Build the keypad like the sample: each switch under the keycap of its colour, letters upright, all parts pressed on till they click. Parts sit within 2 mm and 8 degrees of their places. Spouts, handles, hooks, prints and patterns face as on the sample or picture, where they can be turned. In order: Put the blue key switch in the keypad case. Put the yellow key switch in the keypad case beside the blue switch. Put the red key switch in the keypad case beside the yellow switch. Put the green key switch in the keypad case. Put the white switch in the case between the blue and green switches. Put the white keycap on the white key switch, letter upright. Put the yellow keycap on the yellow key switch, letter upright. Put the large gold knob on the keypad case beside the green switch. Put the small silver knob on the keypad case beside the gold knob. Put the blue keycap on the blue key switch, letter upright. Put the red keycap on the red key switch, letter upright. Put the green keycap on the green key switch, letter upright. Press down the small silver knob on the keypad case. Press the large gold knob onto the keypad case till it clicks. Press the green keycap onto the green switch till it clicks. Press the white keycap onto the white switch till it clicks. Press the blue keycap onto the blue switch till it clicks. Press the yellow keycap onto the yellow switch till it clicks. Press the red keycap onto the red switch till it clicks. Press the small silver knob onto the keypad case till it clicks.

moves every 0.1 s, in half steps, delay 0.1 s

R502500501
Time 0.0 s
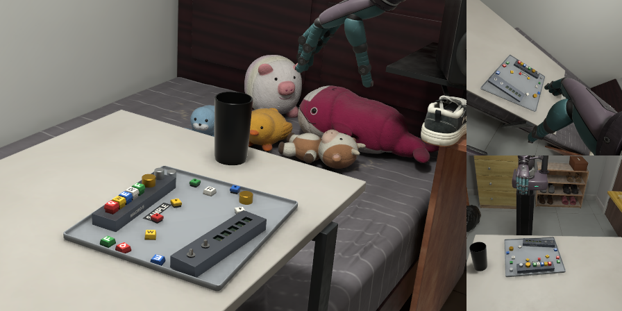C524 R547583524500600500417500556096t515488623i521606624m504606625r487607622l472604602e636491465

B505498500
B516494500
B531489500
R497502508 B543485500
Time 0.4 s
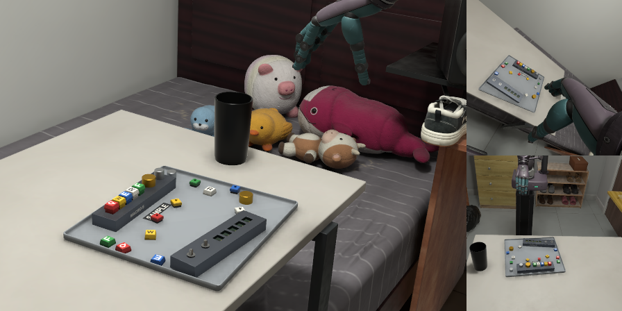C524 R544583529500600501417499556096t515488623i521606624m504606625r487607622l472604602e631491471

B549482501
B548482501
B540485500
B528490500
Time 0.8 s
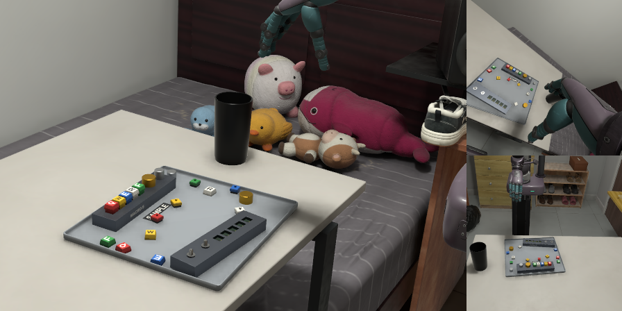C524 R530583548500600500417500556096t515488623i521606624m504606625r487607622l472604602e619491489

B513496500
hold
hold
hold
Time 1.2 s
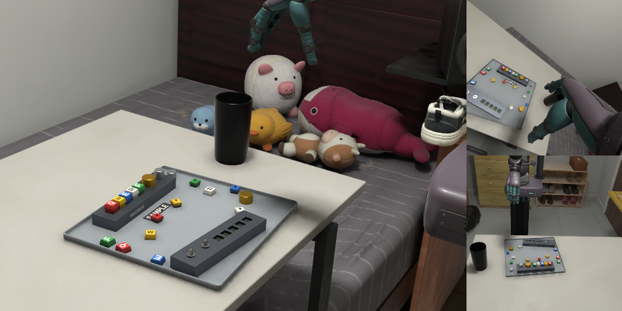C524 R529583550500600500417500556096t515488623i521606624m504606625r487607622l472604602e617491491

hold
hold
hold
hold
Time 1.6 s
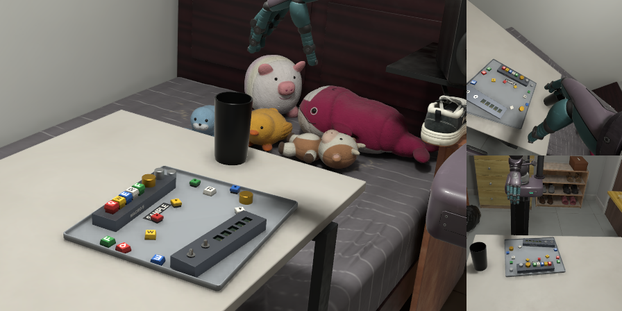C524 R528583550500600500417500556096t515488623i521606624m504606625r487607622l472604602e617491492

hold
hold
Ri498500500m500487500r500495501
Ri496500500m500461491r500472499l501485506
Ri495500500m501444468r501440477l505454502
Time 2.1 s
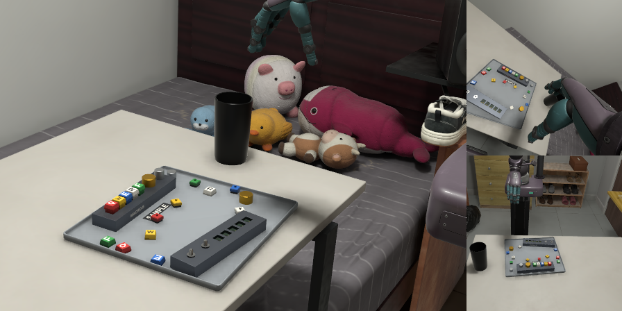C524 R528583550500600500417500556094t515488623i519606624m504588624r487596623l472600604e617491492

Rm502456454r502443452l507438477
Ri498500500m502479462r506470449l506455454
Rm501495481r502494470l504484459
Rr500500489
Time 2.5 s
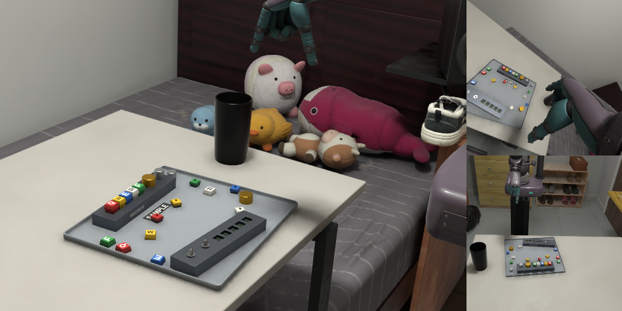C524 R528583550500600500417500556071t515488623i515605624m506544576r490540569l478538566e617491492

Rm500500498l501500495
R501506503t500509501i500491501l501501498
R497518508500498500500t500512501i500489501
R491540518500496500500t500514501i500486501
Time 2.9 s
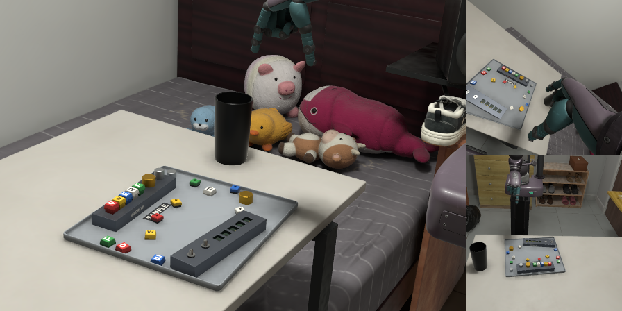C524 R528584551500600500417500556059t515496624i515597625m506544574r490540566l479539560e616491492

R485570531500494500500t500512500i500486500
R476598542500492500500t500513500i500487500
R473618552500490500500t500513500i500488500
R469630557499488502500t500512500i500488500
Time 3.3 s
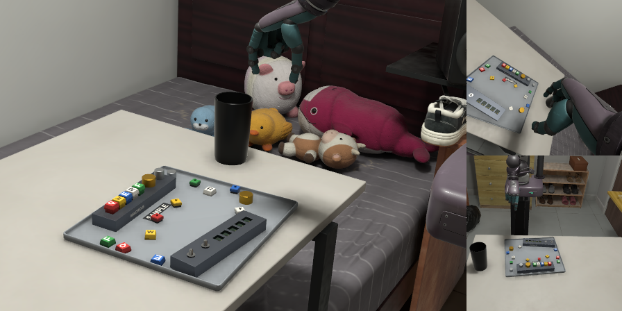C524 R524598556501600500414501552035t515512624i515580625m506544574r490540566l479539560e602492501

R470636559499488502500t500510500i500488500
R470638559499488502500t500509500i500495500
R468636559501488503500t500499500
R466636558501488503500t500504499i500493499m500500499r500500499l500500499
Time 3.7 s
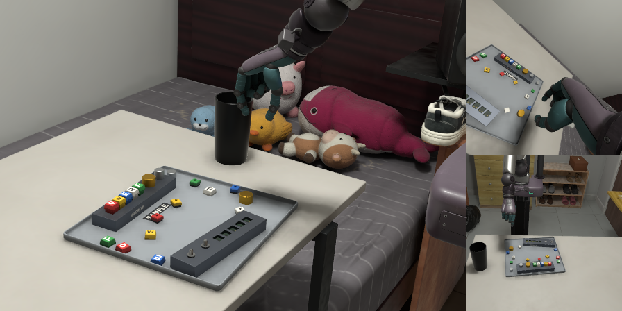C524 R518622567501600500411501545020t515522625i515571625m506543574r490540566l479539560e592502528

R467636556501488503500t500501500i500498500m500501500r499500500
R468634552501490503500t500508499i500494499m500500499r500500499
R475626540501492503500t500501500i500502500m500500501r500500501
R482610525501494503500t500506499i500494499m500499500r500501500
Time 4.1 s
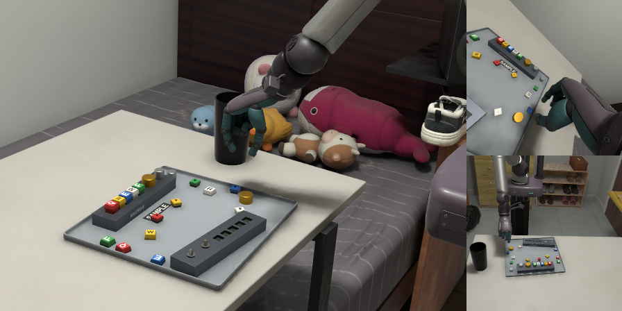C524 R513642575501600500408501540014t515526624i516566625m506544574r490540566l479539559e589516548

R491584512t500499501i500502501m500500501
R497556503
R500530500l500500501
Rt500499500i499501500
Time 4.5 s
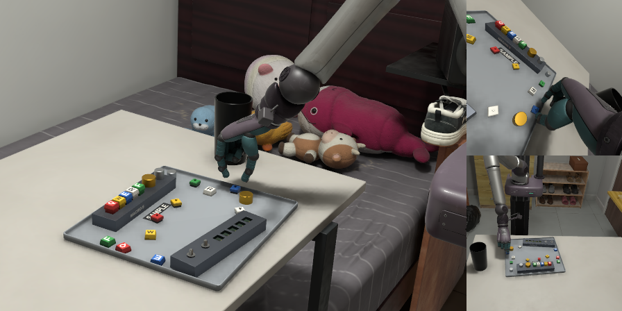C524 R512657577500600500408500538015t515525625i516568626m506544574r490541566l479539559e588532561

hold
Rr500499500
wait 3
R503498499
R503496497
hold
hold
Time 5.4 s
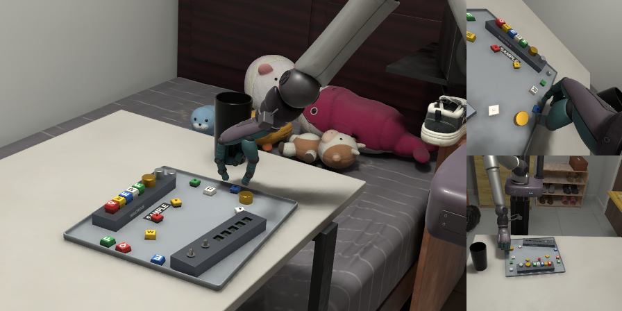C524 R512657577500600500408500538016t515525625i515568626m506544575r490540566l479539560e589533562

hold
R503508499
R503516499
R503524499
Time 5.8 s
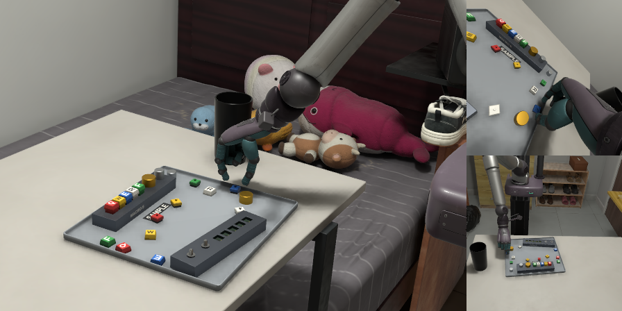C524 R512658577500600500408500538016t515525625i515568626m506544575r490540566l479539560e589533562

R501524498
R503518497
R503508499
hold
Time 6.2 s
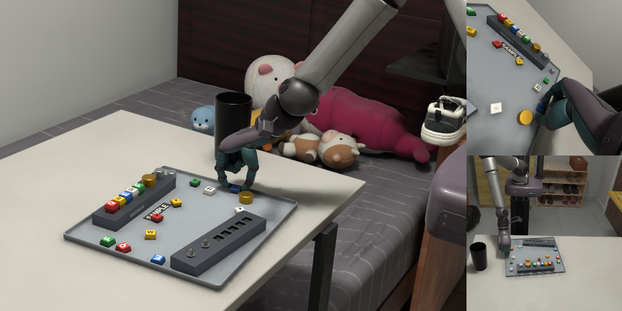C524 R512661577500600500408500538016t515525625i515568626m506544575r490540566l479539560e589537564

hold
R501502498t500506500i500494500
hold
R501502498t500505500i501494500
Rt500505500i501494500
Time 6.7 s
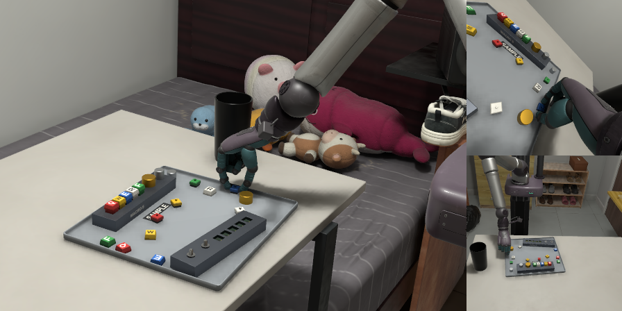C524 R512662577500600500408500538007t515531625i515562626m506544575r490540566l479539560e589537564

Rt500505500i501494500
R503496499t500502499i500497499
R503482499t500502498i500497498m500500498r500501499l500500498
R503464492t500503499m500500497r500501498
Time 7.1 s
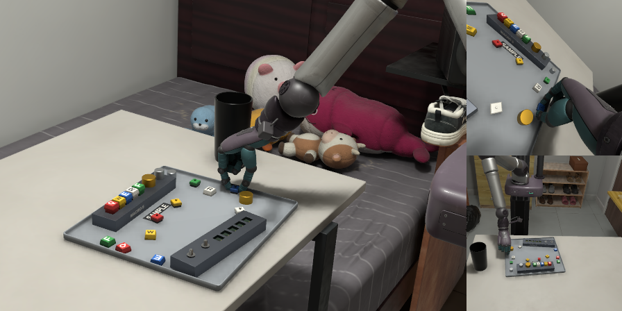C524 R512662577500600500408500538006t515531625i516561626m506544575r490540566l479539560e589537564

R501450462500506500500m500500497r500500498l500500498
R499446427500512500500m500500498r500500498l501500498
R497462392500518500500
R497480373500522500500e458466453
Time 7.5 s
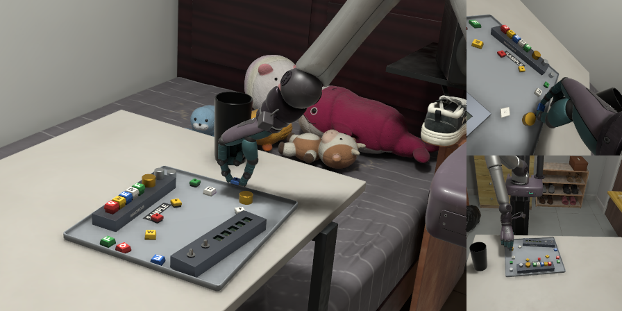C524 R512653567500600500410499543006t515531625i516560625m506544571r490540563l479540557e586527557

R497494363498524499500e449482458
R499498359498524499500e441490457
R500498361501522498500e436494455
R501500370501520498500e434500454
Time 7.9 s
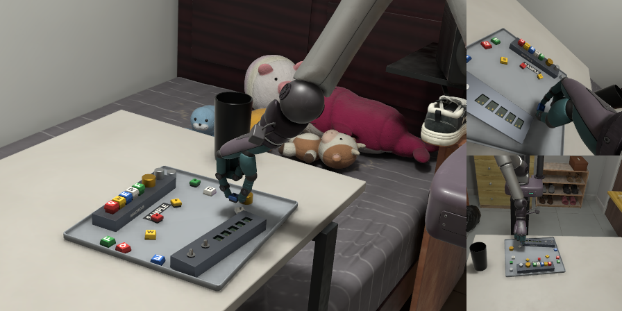C524 R511653544500600500417500555006t515531625i516561625m506544571r490540563l479540557e577525550

R500506400501516498500
R502512430500512500500
R502510465
R504506484
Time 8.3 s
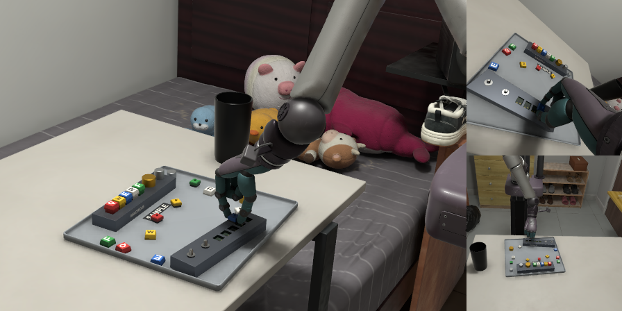C524 R511654530500600500422500562006t515531625i516561625m506544571r490540563l479540557e569527545

hold
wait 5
R501500503
hold
hold
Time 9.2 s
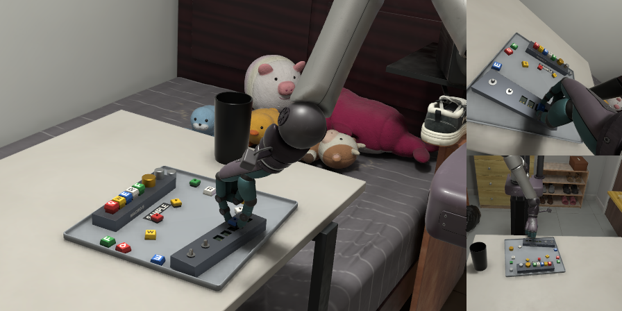C524 R511654530500600500422500562006t515531625i516561625m506544571r490540563l479540557e568527545

hold
R502500501
R502504501500502500500
R502508501
R501510498
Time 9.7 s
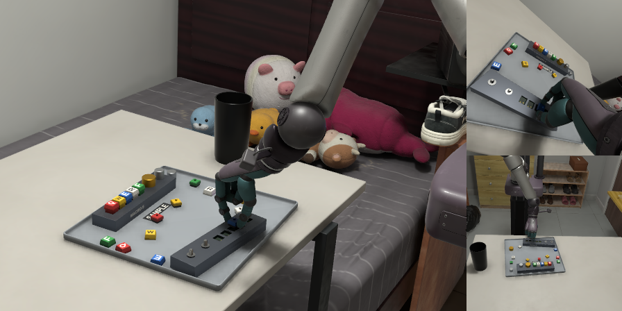C524 R511655530500600500422500562006t515531625i516561625m506544571r490540563l479540557e568528545

R503508499
hold
R502500501
hold
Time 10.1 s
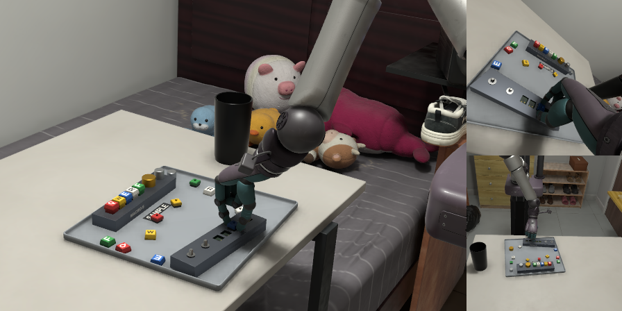C524 R511656530500600500422500563006t515531625i515561625m506544571r490540563l479540557e567529546

hold
Rt500502500i500499500
Rt501500500i500499500
Rt500498500i500502500
Rt500495500i500504500
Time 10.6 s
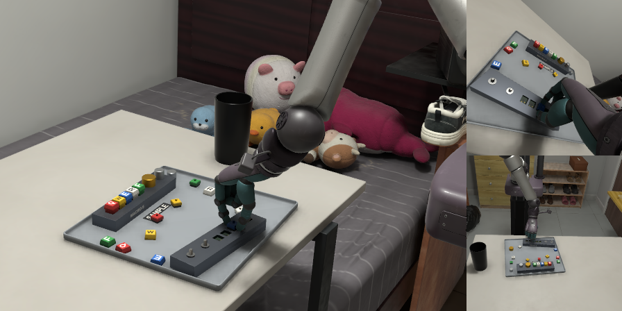C524 R511656530500600500422500563006t515531625i515561625m506544571r490540563l479540557e567529546

Rt500493500i500507500m500500501r500500501l500500501
Rt500493500i499508500m500500502r500500502l500500502
Rt500494500i499507500
Ri499505500m500500502r500500502
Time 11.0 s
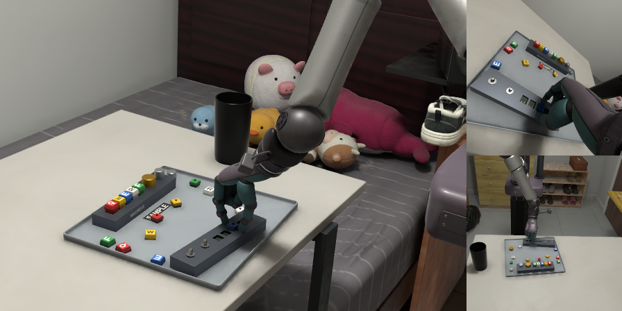C524 R511656530500600500422500563016t515525625i515568625m506544573r490540564l479539558e567529546

Rt500499500l500500501
R502500501t500502500
R502492501
R502476501
R494460511500504500500i500499500
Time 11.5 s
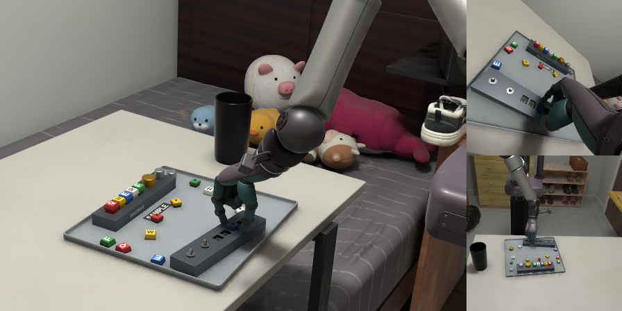C524 R511656530500600500422500563018t515524625i515571625m507544574r490540566l479539559e568528545

R478450526500512500500i500497500
R459458547500522500500e507476481
R442480566500530500500
R431502577500536500500
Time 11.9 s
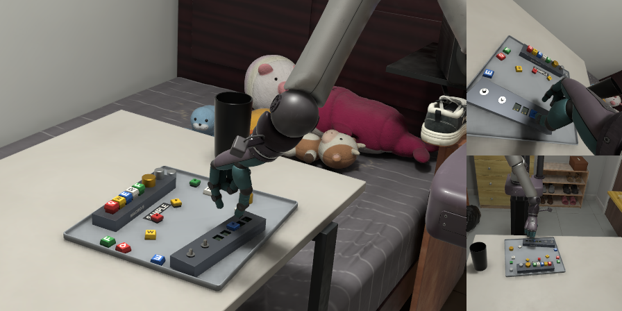C524 R506649535500600500427500569017t515525625i515569625m507544574r490540566l479539559e569523542

R425516581500540500500
R425518581500540500500
R427518582500540500500
R434526576499536502500e460566515
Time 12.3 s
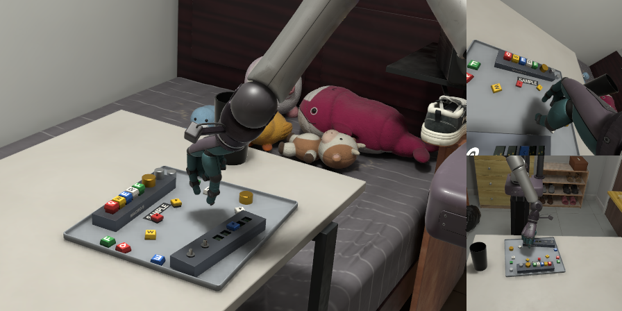C524 R493651548500600500445501583017t515525625i515569625m507544574r490540566l479539559e562531542

R444538567502530501500e460572515
R461546548502522501500
R478546526
R492534510
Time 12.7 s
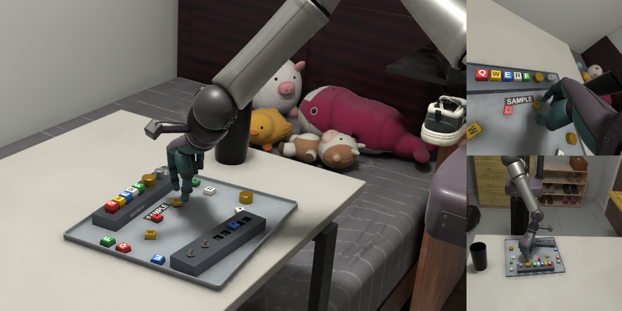C524 R484658559500600500460500591017t515525625i515569625m507544574r490540566l479539559e556542545

R499520502
hold
hold
hold
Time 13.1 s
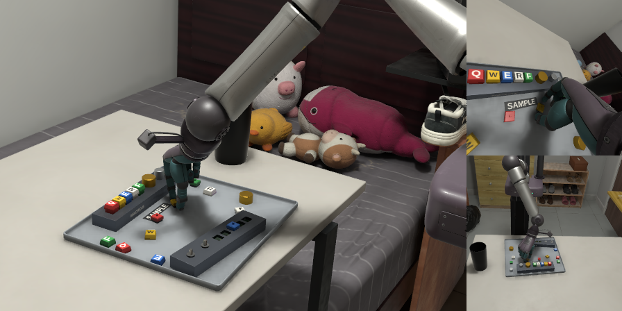C524 R483661559500600500461500592017t515525625i515569625m507544574r490540566l479539559e555544545

R502500501t500505500i500496500
hold
R502500501t500505500i500495500
R502500501t500505500i501495500
